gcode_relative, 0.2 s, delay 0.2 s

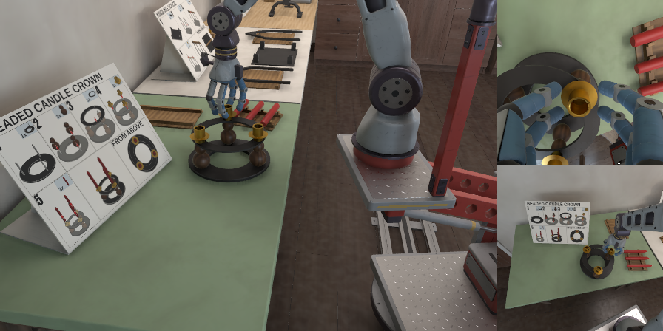R 721 -136 120, 0 0 -100, -64 -77 0, 45, tips 18 -30 147, 18 31 146, -18 31 146, -18 -30 147. Base. Camera 722 1046 644, -4 -85 -52, -100 5 0

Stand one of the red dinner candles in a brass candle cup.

G91 G1 X-16.6 Y-33.7 Z15.5 A0.7 B0.7 C-2.5 S52.5
